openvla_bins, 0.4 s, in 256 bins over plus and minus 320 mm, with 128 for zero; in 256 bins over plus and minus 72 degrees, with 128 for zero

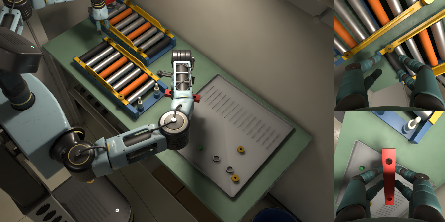R 52 -68 1362, 0 52 85, 21 -83 51, 17, tips 19 -17 130, 19 16 131, -19 17 130, -19 -17 130. L -291 -383 1541, -1 52 85, 21 83 -51, 34, tips 19 25 131, 19 -25 131, -19 -24 131, -19 24 131. Base. Camera 1264, 0 -53 -85

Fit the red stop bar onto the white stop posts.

89 121 137 128 90 68 5 128 128 128 128 128 128 128 128 128 128 128 128 128 128 128 128 128 128 77 128 128 128 128 128 128 128 128 128 128 128 128 128 128 128
